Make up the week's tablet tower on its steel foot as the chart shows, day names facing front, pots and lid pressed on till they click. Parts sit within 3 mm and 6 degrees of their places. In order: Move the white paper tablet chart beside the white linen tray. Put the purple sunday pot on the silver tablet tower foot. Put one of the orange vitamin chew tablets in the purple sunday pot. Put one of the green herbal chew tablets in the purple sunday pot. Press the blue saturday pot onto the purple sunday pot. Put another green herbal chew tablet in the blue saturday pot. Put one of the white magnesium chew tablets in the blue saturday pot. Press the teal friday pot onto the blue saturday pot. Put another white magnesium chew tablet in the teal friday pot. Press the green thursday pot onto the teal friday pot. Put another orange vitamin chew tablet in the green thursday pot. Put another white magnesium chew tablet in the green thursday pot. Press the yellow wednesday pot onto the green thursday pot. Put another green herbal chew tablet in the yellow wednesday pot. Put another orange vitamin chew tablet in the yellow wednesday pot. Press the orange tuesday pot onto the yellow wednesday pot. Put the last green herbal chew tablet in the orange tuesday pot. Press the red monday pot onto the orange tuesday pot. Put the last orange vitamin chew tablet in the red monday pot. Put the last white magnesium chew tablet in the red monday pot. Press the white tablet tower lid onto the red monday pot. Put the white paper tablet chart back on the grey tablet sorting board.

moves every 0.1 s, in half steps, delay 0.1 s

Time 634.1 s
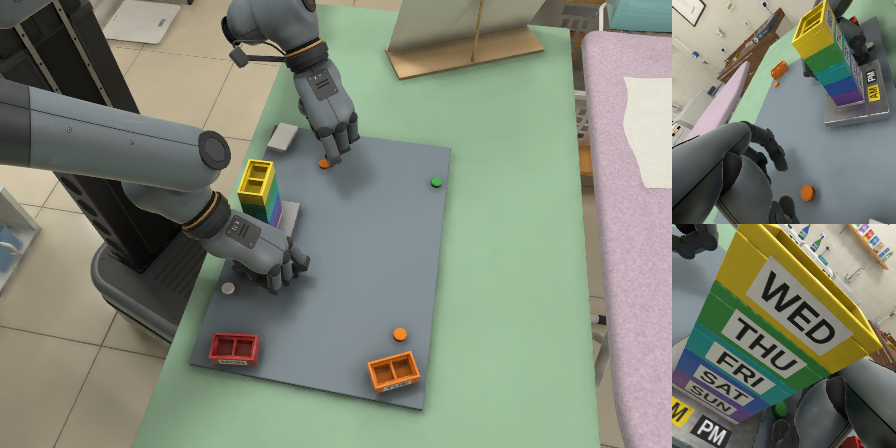C556 R467666343497600491596500471015t517524608i526568609m506544575r487540567e399547322 L488656394508600505453500588015t517476607i526432609m506456575r487459567e468616504

R498510501
hold
hold
R498506501
R497494499504500500500
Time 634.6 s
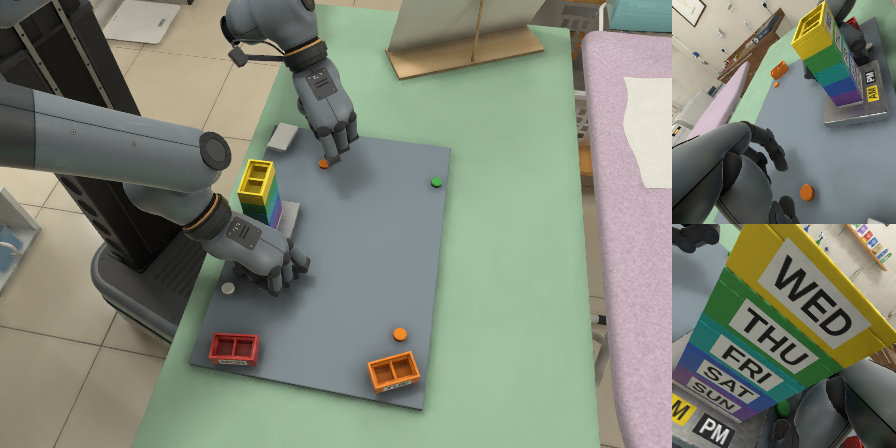C556 R467666343498600491596499471014t517525607i526568608m506544575r487540567e400548322 L488656394508600505453500588015t517476607i526432609m506456575r487459567e468616504

R497476499511500498500
R499452498512500497500
R500438500511500498500
R500444500
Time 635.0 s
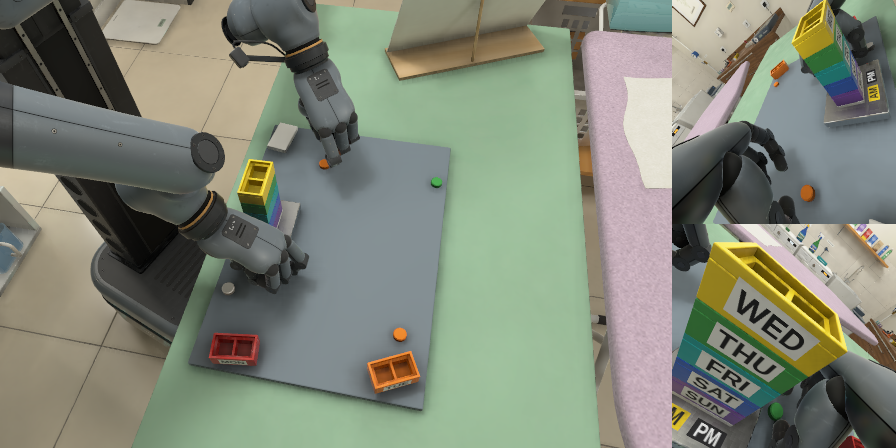C556 R467661343499600497596500471015t517524608i526568609m506544575r487540567e396544321 L489656394508600505453500588015t517476607i526432609m506456575r487459567e468616504

R500462500
R502482499
hold
hold
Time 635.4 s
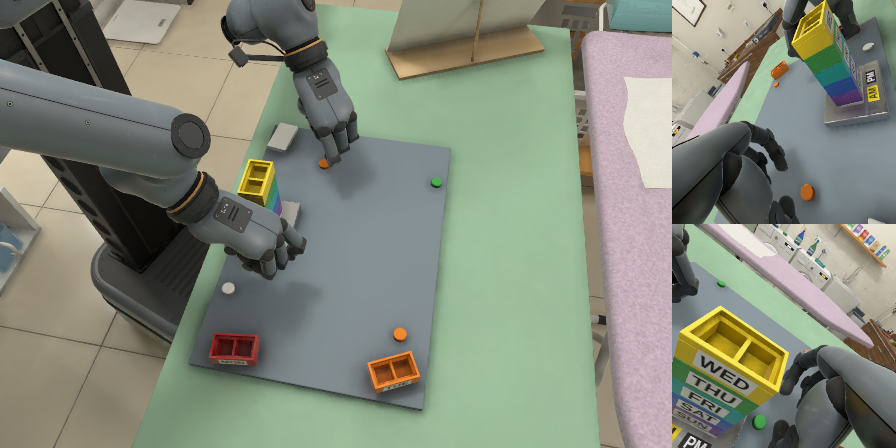C556 R467653343499600499596500471015t517524608i526568609m506544575r487540567e393537321 L488656394508600505453500588015t517476607i526432609m506456575r487459567e468616504

R498500501502500499500
hold
hold
R501518502497500502500
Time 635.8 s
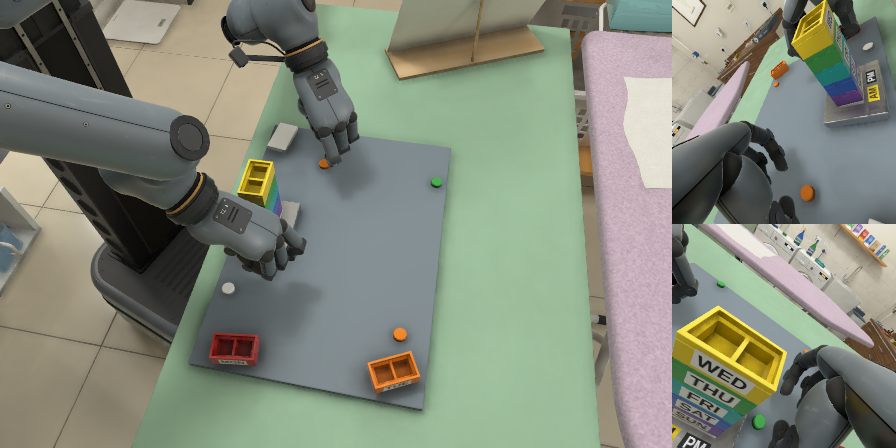C556 R467653343500600500596500471015t517524608i526568609m506544575r487540567e392537321 L488656394508600505453500588015t517476607i526432609m506456575r487459567e468616504

R501536502492500502500
R501548502489500502500
R501552502489500502500
R500544500492500502500e530528508
